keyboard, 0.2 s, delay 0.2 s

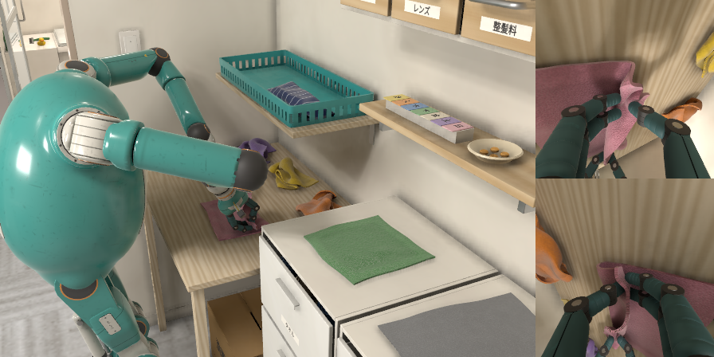R -75 838 1436, 39 86 34, -80 49 -33, 0, tips 0 -6 143, 12 8 145, -12 7 144. L -112 832 1606, 51 85 -15, 83 -44 35, 9, tips 0 14 145, 12 -13 146, -12 -12 146. Base. Camera 868, -1 43 90, 100 3 0

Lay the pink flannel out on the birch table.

L> a3 r9 k2 j3 z20 thumb 0 2 0 index 0 -2 0 middle 0 -3 0
